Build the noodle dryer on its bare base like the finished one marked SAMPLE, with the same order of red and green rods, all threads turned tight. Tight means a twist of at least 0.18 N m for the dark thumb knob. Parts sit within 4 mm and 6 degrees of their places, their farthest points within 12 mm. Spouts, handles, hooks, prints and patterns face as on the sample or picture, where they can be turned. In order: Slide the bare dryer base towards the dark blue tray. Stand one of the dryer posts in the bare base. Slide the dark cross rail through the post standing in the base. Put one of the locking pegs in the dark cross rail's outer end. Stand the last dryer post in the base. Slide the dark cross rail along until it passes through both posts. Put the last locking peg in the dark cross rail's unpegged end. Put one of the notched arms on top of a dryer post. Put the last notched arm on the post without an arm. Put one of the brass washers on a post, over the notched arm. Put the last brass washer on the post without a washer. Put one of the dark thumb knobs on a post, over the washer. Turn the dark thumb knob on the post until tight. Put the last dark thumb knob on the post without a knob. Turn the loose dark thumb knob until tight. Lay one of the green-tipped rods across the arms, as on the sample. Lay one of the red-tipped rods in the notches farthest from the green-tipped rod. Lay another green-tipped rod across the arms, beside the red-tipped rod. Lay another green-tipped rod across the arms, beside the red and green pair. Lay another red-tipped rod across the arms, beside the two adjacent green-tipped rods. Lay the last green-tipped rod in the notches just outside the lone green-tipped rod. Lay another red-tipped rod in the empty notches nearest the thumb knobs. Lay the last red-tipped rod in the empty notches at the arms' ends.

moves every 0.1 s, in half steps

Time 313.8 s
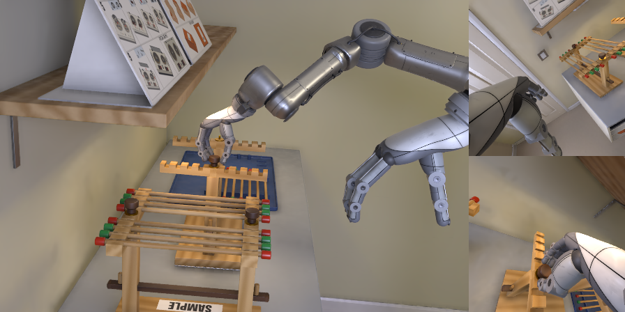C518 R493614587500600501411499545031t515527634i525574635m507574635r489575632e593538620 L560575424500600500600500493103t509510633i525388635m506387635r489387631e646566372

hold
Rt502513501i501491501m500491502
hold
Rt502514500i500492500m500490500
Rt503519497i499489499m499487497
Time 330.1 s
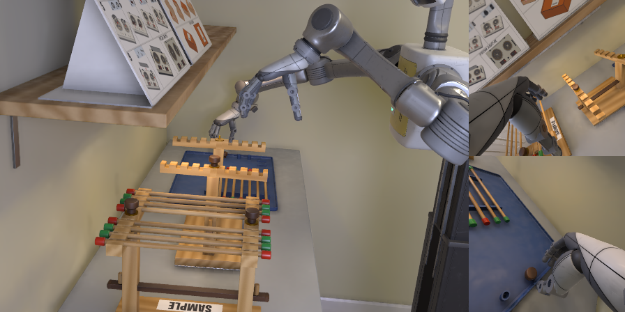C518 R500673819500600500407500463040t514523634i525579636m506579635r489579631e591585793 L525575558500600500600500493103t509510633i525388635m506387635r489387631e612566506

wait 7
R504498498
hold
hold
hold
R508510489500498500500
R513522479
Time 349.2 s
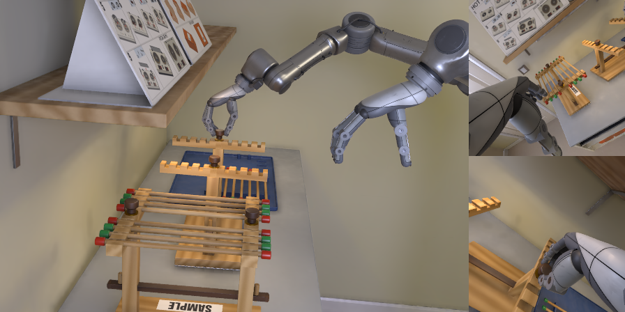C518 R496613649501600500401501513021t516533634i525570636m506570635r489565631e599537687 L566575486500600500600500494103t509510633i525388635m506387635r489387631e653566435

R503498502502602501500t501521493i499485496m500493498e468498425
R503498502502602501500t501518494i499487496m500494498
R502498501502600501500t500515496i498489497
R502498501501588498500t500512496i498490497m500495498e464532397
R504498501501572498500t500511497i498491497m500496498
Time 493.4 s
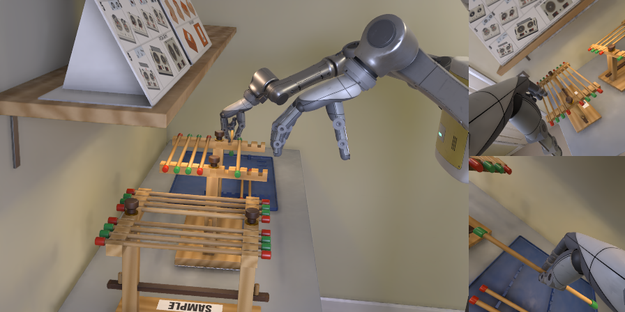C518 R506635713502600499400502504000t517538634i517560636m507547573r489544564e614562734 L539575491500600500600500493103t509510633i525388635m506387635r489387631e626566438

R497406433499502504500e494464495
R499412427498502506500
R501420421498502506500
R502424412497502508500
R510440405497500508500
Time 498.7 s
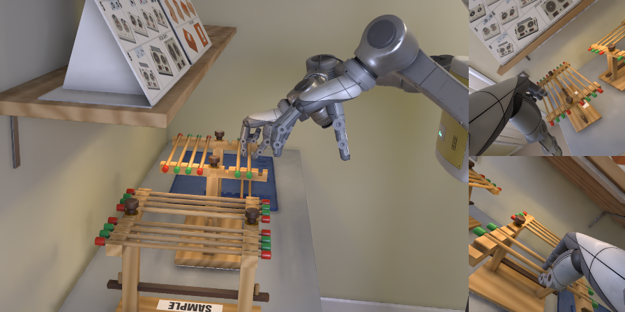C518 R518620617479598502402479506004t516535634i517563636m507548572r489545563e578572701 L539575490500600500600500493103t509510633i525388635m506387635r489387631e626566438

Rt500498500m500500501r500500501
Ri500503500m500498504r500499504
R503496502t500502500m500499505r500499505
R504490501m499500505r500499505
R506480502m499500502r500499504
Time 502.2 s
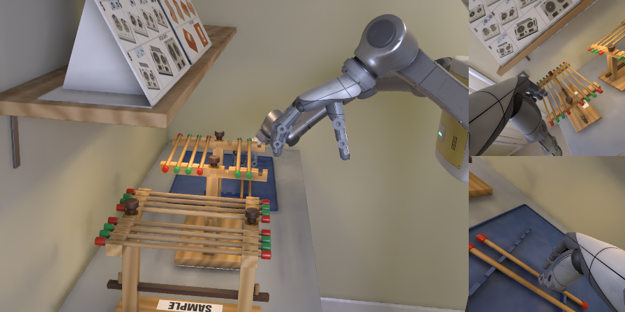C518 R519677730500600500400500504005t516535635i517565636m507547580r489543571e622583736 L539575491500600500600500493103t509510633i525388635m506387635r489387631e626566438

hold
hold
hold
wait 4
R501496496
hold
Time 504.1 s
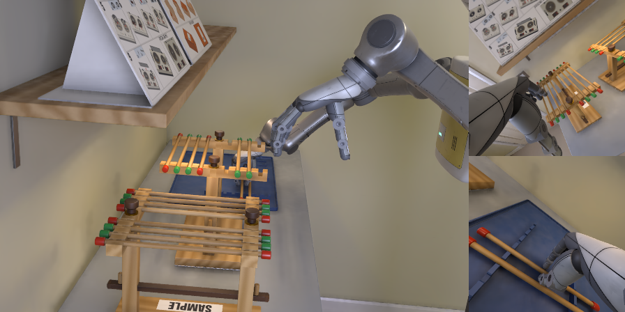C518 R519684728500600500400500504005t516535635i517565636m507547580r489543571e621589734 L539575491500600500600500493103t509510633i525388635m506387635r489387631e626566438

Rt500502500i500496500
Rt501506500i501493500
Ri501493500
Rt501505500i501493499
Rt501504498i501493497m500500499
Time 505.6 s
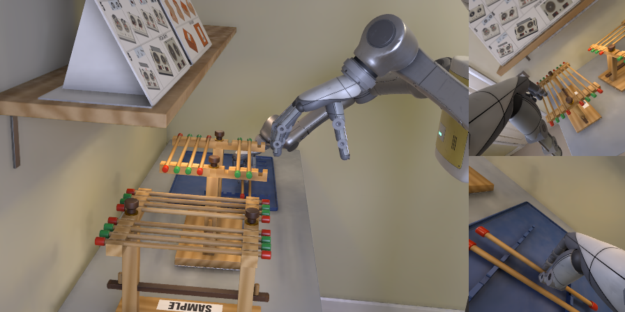C518 R519680728500600500400500504000t516538634i517560636m507547572r489545564e621586735 L539575491500600500600500493103t509510633i525388635m506387635r489387631e626566438

R497416480496498495500
R492402470495498494500
R488398462492498491500e482424501
R488394459491498489500
R489394457491498489500
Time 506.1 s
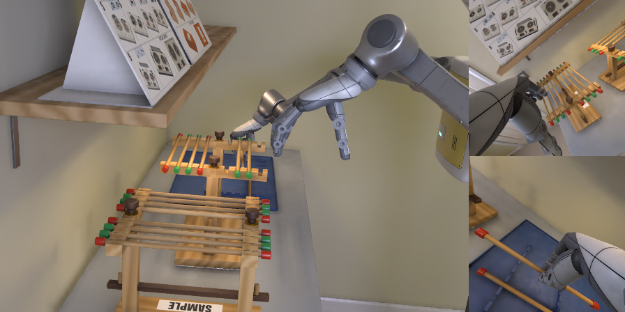C518 R516655721506600495400506503000t516538634i517559636m507547572r489545564e619568737 L539575491500600500600500493103t509510633i525388635m506387635r489387631e626566438

R491394454491498489500
R491396451493498490500
R493398445493498490500
R497404440492498491500
R502412430492500491500e479464487
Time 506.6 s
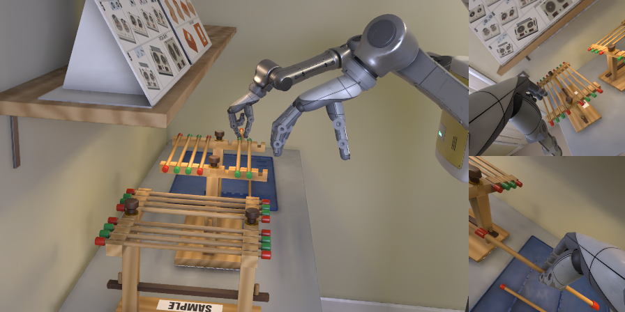C518 R514629707514598488401515500000t516538634i517559636m507547572r489545564e617556736 L539575491500600500600500493103t509510633i525388635m506387635r489387631e626566438

R507422419493500492500e478468486
R510438408495500494500e476476485
R510454401498500496500e469486482
R505466395502500497500e458496476
R498472392506498499500e448496469
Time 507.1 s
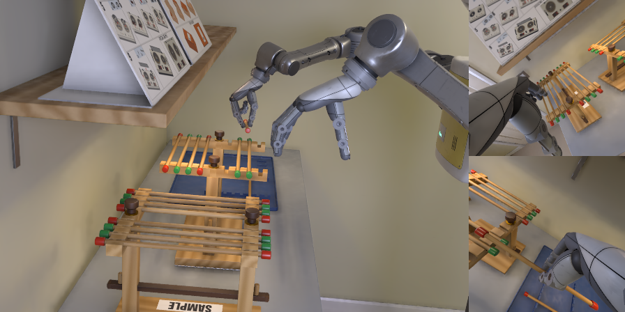C518 R516615683519597486402519500000t516538634i517559636m507547572r489545564e611550732 L539575491500600500600500493103t509510633i525388635m506387635r489387631e626566438

R490480389509498502500
R486484388510498503500
R483488388510498503500
R482490390509498502500
R480494391507498500500e425502430
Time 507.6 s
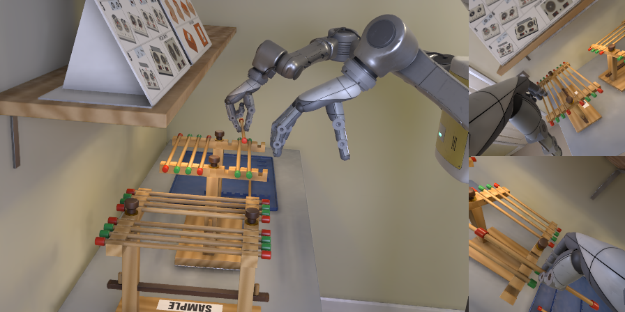C518 R512611654518598495402518501000t516538634i517559636m507547572r489545564e593551719 L539575491500600500600500493103t509510633i525388635m506387635r489387631e626566438

R479494393507500500500e425496420
R476498393506502499500
R475500395504504498500
R474502404502504497500
R477506416501504498500
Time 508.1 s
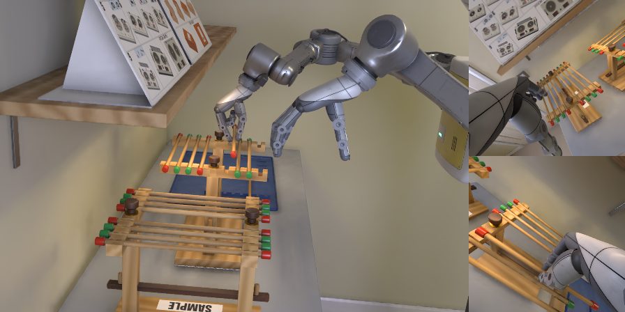C518 R505611626520598499402520503000t516538634i517559636m507547572r489545564e575551697 L539575490500600500600500493103t509510633i525388635m506387635r489387631e626566438

R485514442501502498500
R494520468500502500500
R500514490
R503504500
hold
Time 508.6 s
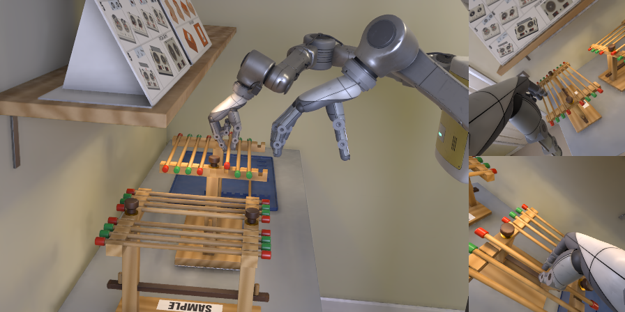C518 R502615617521598499402521505000t516538634i517559636m507547572r489545564e571554689 L539575491500600500600500493103t509510633i525388635m506387635r489387631e626566438

hold
hold
hold
hold
hold
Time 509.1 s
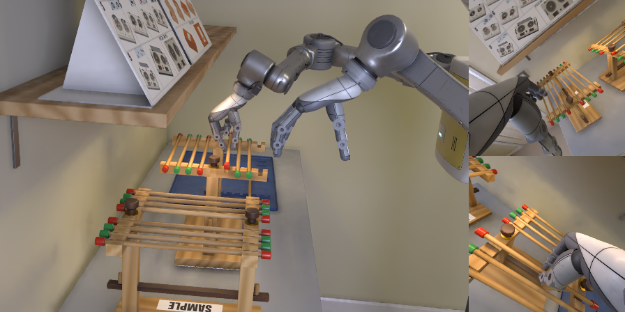C518 R502615617521598499402521505000t516538634i517559636m507547572r489545564e571554689 L539575490500600500600500493103t509510633i525388635m506387635r489387631e626566438

hold
hold
R505498504
R504498505
hold
hold
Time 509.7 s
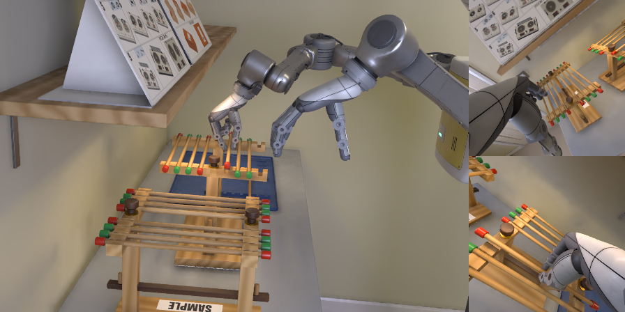C518 R502615617521598499402521505000t516538634i517559636m507547572r489545564e571554689 L539575490500600500600500493103t509510633i525388635m506387635r489387631e626566438

hold
R503502500503500500500
R502508494
R502512494503502500500
R501514498e495500489
R500514503e496504492
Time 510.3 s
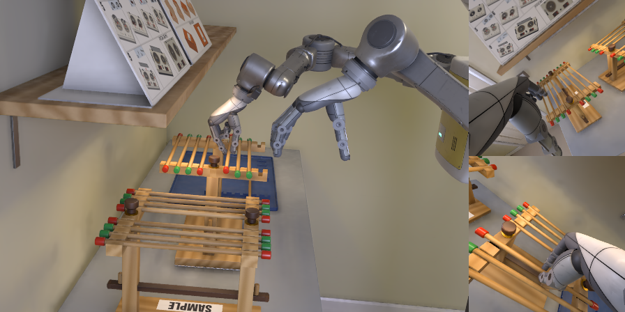C518 R502617616521598501402521506000t516538634i517559636m507547572r489545564e570554687 L539575490500600500600500493103t509510633i525388635m506387635r489387631e626566438

R502512504
R504508508
R504504508
R502500507
hold
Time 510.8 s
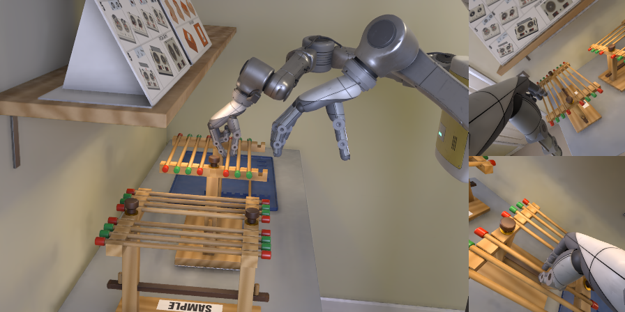C518 R502619617521598501402521506000t516538634i517559636m507547572r489545564e570556688 L539575490500600500600500493103t509510633i525388635m506387635r489387631e626566438

hold
hold
Rt501505499i501495499
Rt500502500i500499500
Rt500499500i500501500
hold
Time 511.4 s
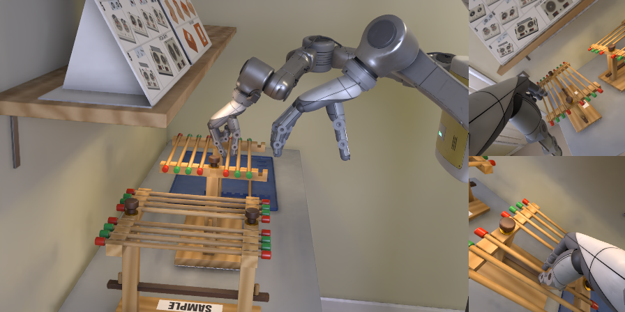C518 R502619617521598501402521506000t516537635i517560636m507547572r489545564e570556688 L539575490500600500600500493103t509510633i525388635m506387635r489387631e626566438

Ri500501500
Rt500499500i500501500
Rt499497500i499503500
Rt499495500i499504500
Rt499497500i499505500m500500501r500500501
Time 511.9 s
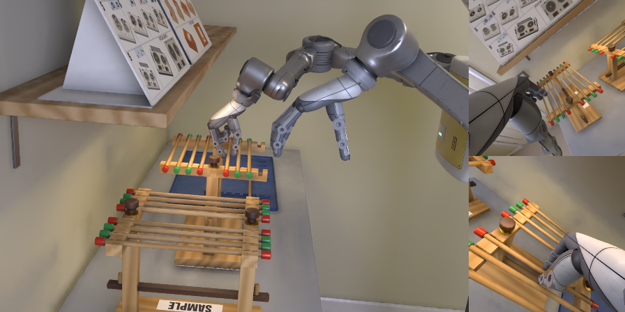C518 R502620617521598501402521506005t516534635i517563636m507547572r489545564e570556688 L539575490500600500600500493103t509510633i525388635m506387635r489387631e626566438

Rt500500499m500499503r500499504
Rt501503499i500502499m500498504r500499505
Rt500502500m500499504r500499505
R503496502
R502490501t500501500m500500502r500500502
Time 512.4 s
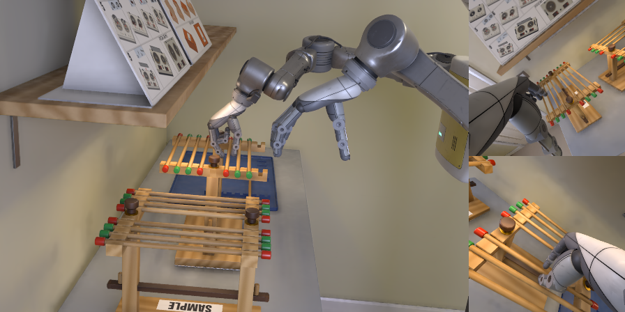C518 R502619617521598501402521506005t516535634i517566635m507546577r489543570e570556688 L539575490500600500600500493103t509510633i525388635m506387635r489387631e626566438

R500480503m500500502
R501466506
R504456515m500501502
R515458543502498501500
R526468573
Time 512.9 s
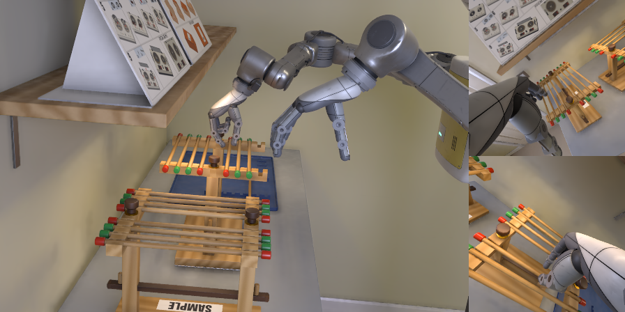C518 R502611621521598502402520506005t516536634i517566635m507546580r489543571e572551691 L539575490500600500600500493103t509510633i525388635m506387635r489387631e626566438

R532474598503498502500e544480572
R532478608e552478575
R528482610502498501500
R526488611
R520498611496500502500
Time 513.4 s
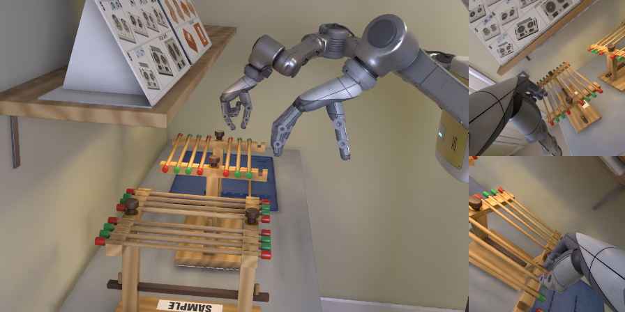C518 R509606648519598503402518505005t516536634i517566635m507547580r489543571e587547712 L539575491500600500600500493103t509510633i525388635m506387635r489387631e626566438

R517506612495500504500
R516520613495500504500e565508560
R515534608495502504500e559508548
R516550601495502504500
R516562593496502502500
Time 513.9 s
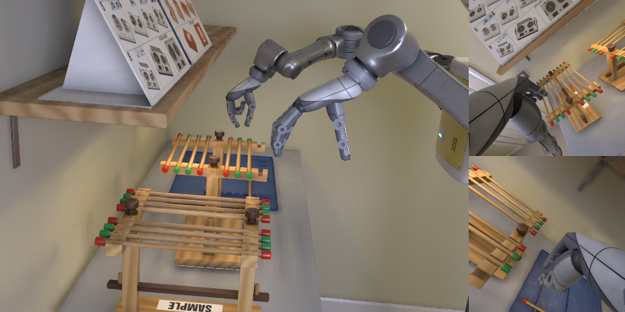C518 R513614676515599498401515504005t516536634i517566635m507547580r489543571e604550727 L539575491500600500600500493103t509510633i525388635m506387635r489387631e626566438

R515570585498502503500
R516580579499502504500
R518584573499502504500
R521584573501502506500
R522584571500500507500
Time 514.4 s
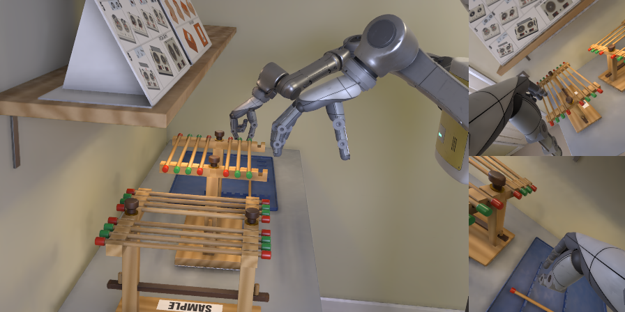C518 R517634696512599497401512506005t516536634i517566635m507547580r489543571e614558734 L539575491500600500600500493103t509510633i525388635m506387635r489387631e626566438

R524586569500500507500e527532515
R522586568501500508500
R520586567501498508500
R523588567501498508500
R523586567503500510500
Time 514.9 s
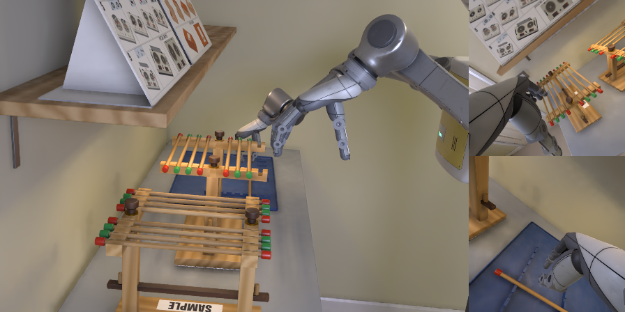C518 R521655713507600498400507505005t516536634i517566635m507547580r489543571e622568738 L539575491500600500600500493103t509510633i525388635m506387635r489387631e626566438

R524582562504500508500
R521574555502498507500
R517556545502498507500
R512542531501500506500
R507522518
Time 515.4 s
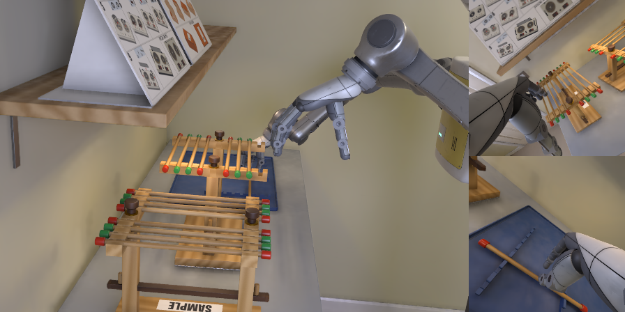C518 R526675728500600500400500503005t516536634i517566635m507547580r489543571e626579738 L539575491500600500600500493103t509510633i525388635m506387635r489387631e626566438

R504506505
hold
hold
hold
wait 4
R500498497
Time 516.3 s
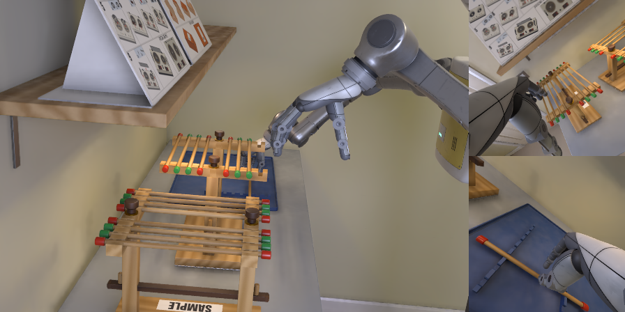C518 R526676729500600500400500504005t516536634i517566635m507547580r489543571e627580738 L539575491500600500600500493103t509510633i525388635m506387635r489387631e626566438

hold
hold
hold
R504514498
R504530498
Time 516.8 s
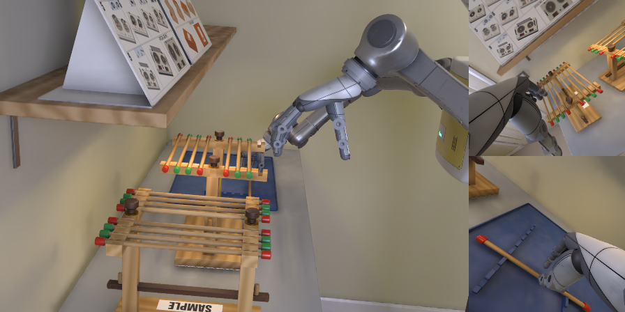C518 R526677728500600500400500504005t516536634i517566635m507547580r489543571e626581738 L539575491500600500600500493103t509510633i525388635m506387635r489387631e626566438

R504536498
R504528501
R503516500
R503504500502500501500
hold
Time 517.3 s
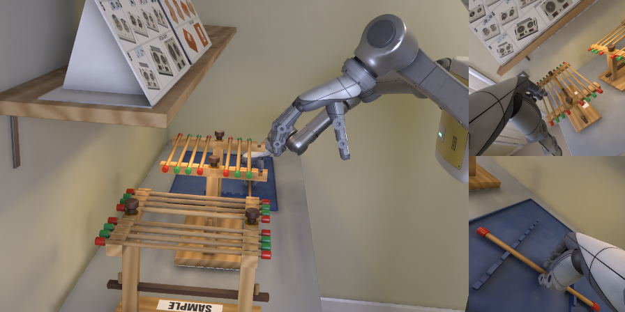C518 R526684728500600500400500504005t516536634i517566635m507547580r489543571e626586737 L539575491500600500600500493103t509510633i525388635m506387635r489387631e626566438

hold
Rt500501500i500499500
Rt500504500i500496500
hold
Rt500504500i500496500
Rt501504500i501496500
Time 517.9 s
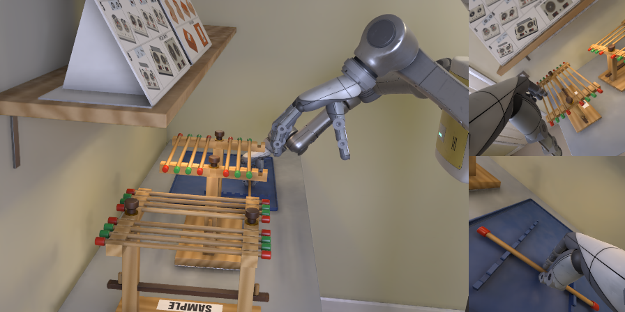C518 R526684728500600500400500504000t517539634i517563635m507547580r489543571e626586737 L539575491500600500600500493103t509510633i525388635m506387635r489387631e626566438

Rt500499500i500497500
Rt500503499i500496499m500500499
Rt501505498i501495498m500500497r500500497
Rt501508498i501495498m500500496
Rt501507498r500500497
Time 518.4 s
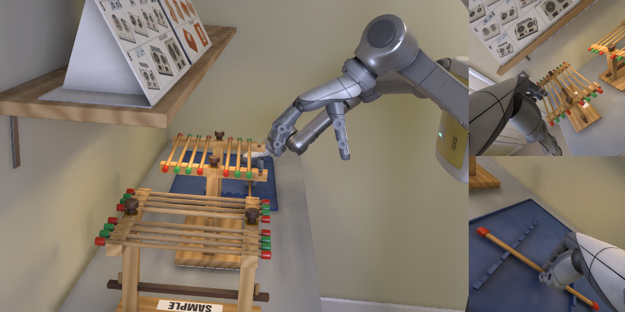C518 R526684728500600500400500504000t517539634i517561635m507547578r489543569e626586737 L539575491500600500600500493103t509510633i525388635m506387635r489387631e626566438

Rm500500497r500500497
Rm500500497r500500497
Rm500500497r500501497
R503496500
R501478498m500501498r500501499
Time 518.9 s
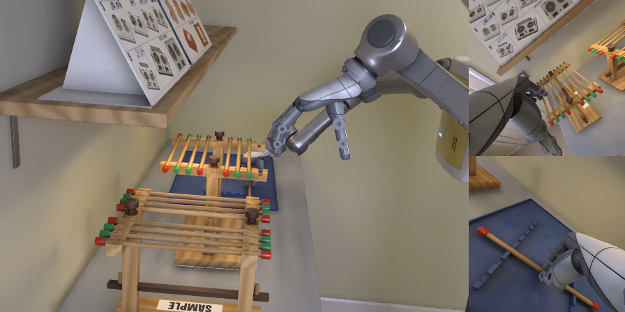C518 R526684728500600500400500504000t517540634i517561635m507547573r489544564e626586737 L539575491500600500600500493103t509510633i525388635m506387635r489387631e626566438

R504456495
R507434480499496502500e506446512
R513422465496492502500
R517416446495486504500
R521418431495484504500
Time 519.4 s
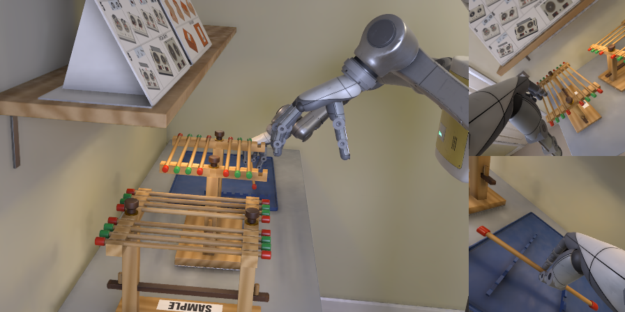C518 R528667722498600499400498498000t517540634i517561635m507548572r489545564e630574740 L539575491500600500600500493103t509510633i525388635m506387635r489387631e626566438

R521418424495486504500
R520418423493488502500
R516420420493488502500
R515420419493490502500
R513422418493494502500
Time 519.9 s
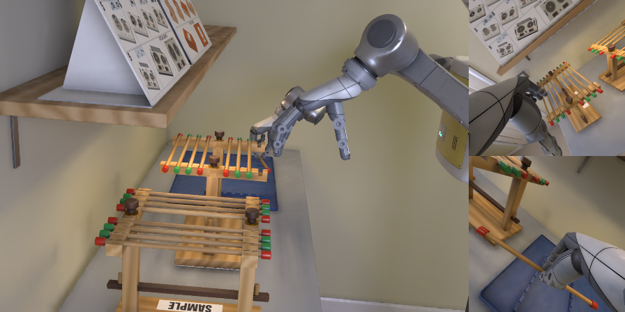C518 R532646701495600494401494488000t517540634i517561635m507548572r489545564e634563742 L539575491500600500600500493103t509510633i525388635m506387635r489387631e626566438

R511424417493496502500
R510424415495498504500
R508426414495500504500e479484492
R508430412495500504500e475484494
R505432409495498506500
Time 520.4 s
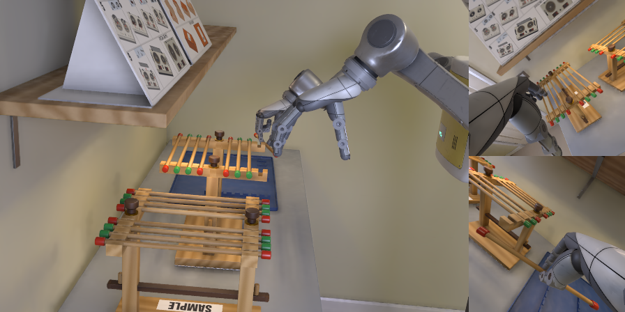C518 R534627679491599489401490487000t517540634i517561635m507548572r489545564e631558741 L539575491500600500600500493103t509510633i525388635m506387635r489387631e626566438

R502436410498498509500
R501440407497500510500
R498444402497502510500
R494454399500504510500e422522465
R490468396504506508500
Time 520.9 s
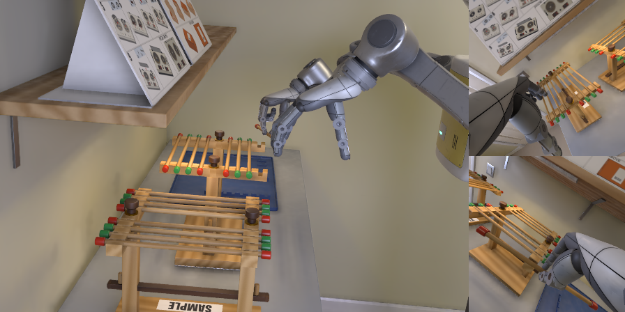C518 R533612653483598488402481488000t517540634i517561635m507548572r489545564e617561736 L539575491500600500600500493103t509510633i525388635m506387635r489387631e626566438

R486478391505510506500
R483490388506514505500
R483502391509518502500e377532400
R483508398510518500500e389524394
R485510412507516500500e410516399
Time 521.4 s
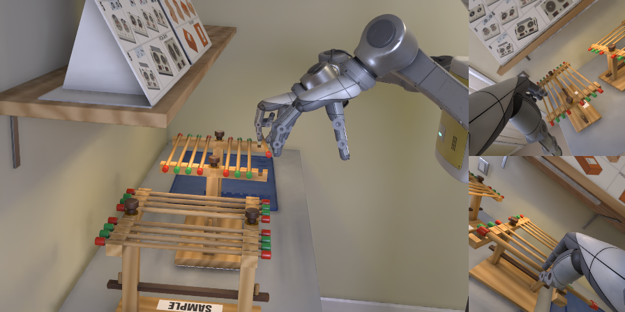C518 R527611625479598497402479500000t517540634i517561635m507548572r489545564e587569714 L539575490500600500600500493103t509510633i525388635m506387635r489387631e626566438

R491518439504512501500e441520425
R496522465
R499514487502502501500
R502506501
hold
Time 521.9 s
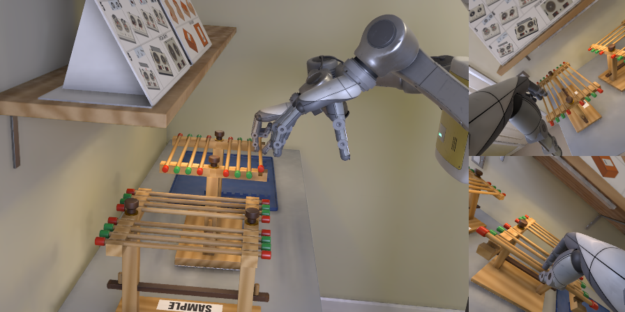C518 R525614616479598501402479505000t517540634i517561635m507548572r489545564e579573702 L539575490500600500600500493103t509510633i525388635m506387635r489387631e626566438

hold
hold
hold
hold
hold
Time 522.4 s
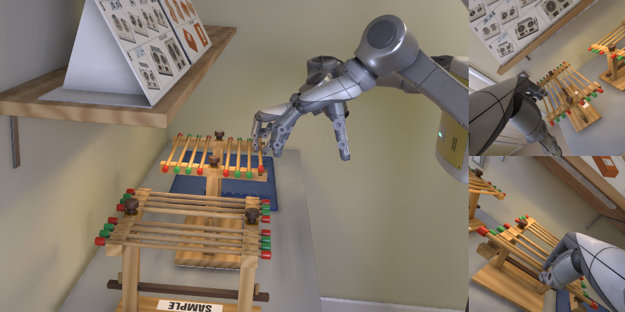C518 R525615616479598501402479505000t517540634i517561635m507548572r489545564e579573702 L539575490500600500600500493103t509510633i525388635m506387635r489387631e626566438

hold
hold
R505498504
hold
R504498505
hold
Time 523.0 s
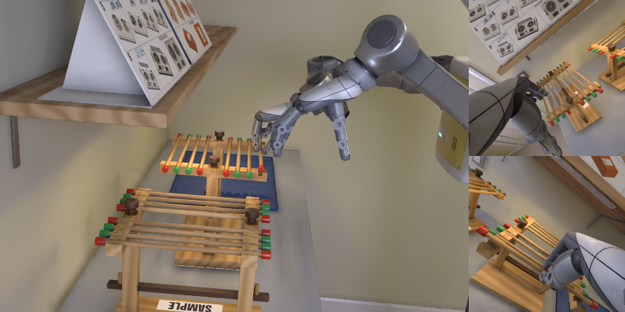C518 R526615616479598501402479505000t517540634i517561635m507548572r489545564e579573703 L539575490500600500600500493103t509510633i525388635m506387635r489387631e626566438

hold
hold
R501504498
R499508494501500498500
R501512496
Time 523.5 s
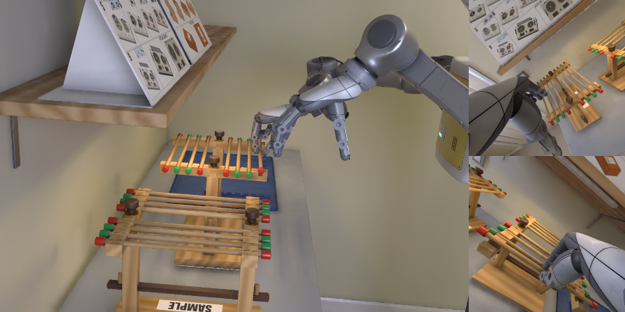C518 R525616615479598502402479504000t517540634i517561635m507548572r489545564e579574702 L539575490500600500600500493103t509510633i525388635m506387635r489387631e626566438

R501512498
R502512501
R503510502
R504508505
R503506510
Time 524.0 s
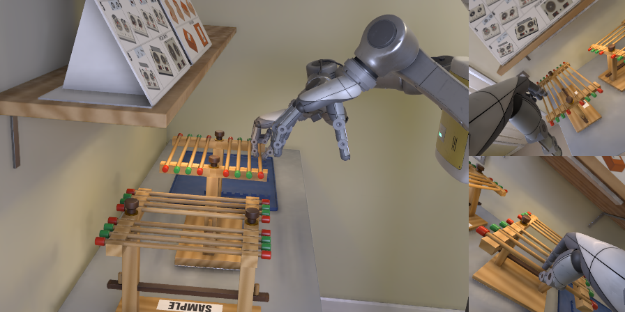C518 R525619616479598502402479504000t517540634i517561635m507548572r489545564e579576702 L539575490500600500600500493103t509510633i525388635m506387635r489387631e626566438

hold
hold
hold
hold
hold
Rt500503499i500497499
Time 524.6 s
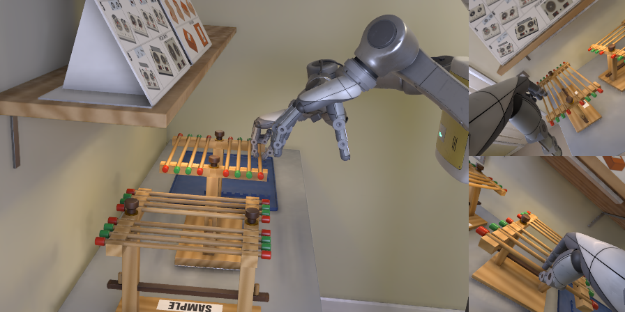C518 R525619616479598502402479504000t517540634i517561635m507548572r489545564e579576702 L539575490500600500600500493103t509510633i525388635m506387635r489387631e626566438

Rt500499500i500499500
Ri500501500
Ri500501500
Rt500499500i500502500
hold
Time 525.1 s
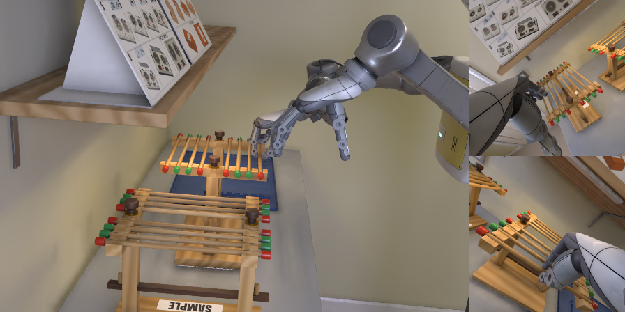C518 R525619616479598502402479504001t517538634i517562635m507548572r489545564e579576702 L539575490500600500600500493103t509510633i525388635m506387635r489387631e626566438

Rt500498500i500502500
hold
R503494502m500500501r500500501
R504488501m500500502r500499504
R506478502i499501500r500499505
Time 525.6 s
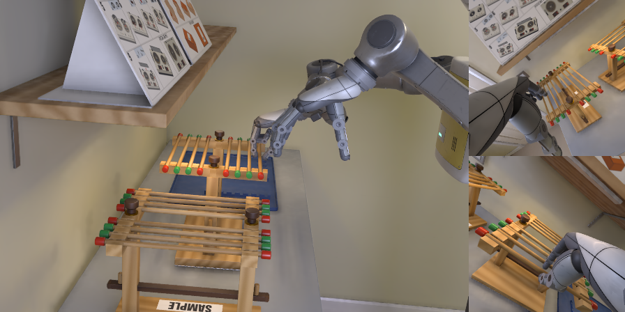C518 R525619616479598502402479505004t516537634i517564635m507548573r489544565e579576702 L539575490500600500600500493103t509510633i525388635m506387635r489387631e626566438

R506470502m500500502r500499505
R517464500t500499500m500500502
R534462500m500500502r500500502e497472500
R550466499m499500502
R563472499m499500502
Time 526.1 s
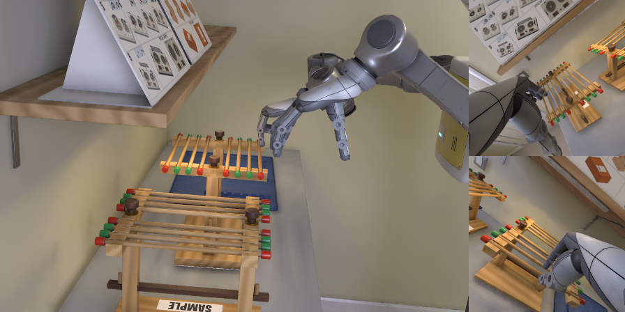C518 R531610616479598502402479505005t516536634i517565636m507548576r489543571e579570703 L539575490500600500600500493103t509510633i525388635m506387635r489387631e626566438

R563478499m500500502
R551482498m500500502
R534490500m500500502
R517496500m500500502
hold
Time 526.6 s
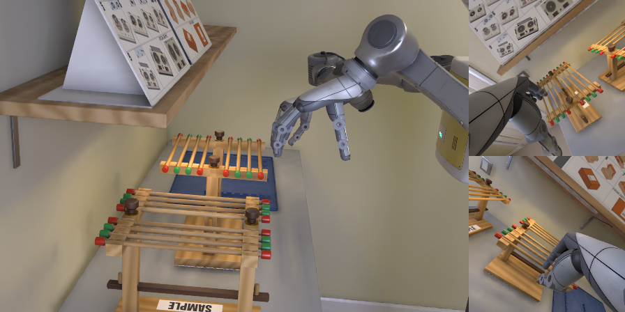C518 R542607615479598502402479505005t516536634i517565636m507548579r489543571e579570703 L539575490500600500600500493103t509510633i525388635m506387635r489387631e626566438

Rm500499501
hold
Rt499496500i499504500
Rt499493500i500508500
Rt498490500i499510500
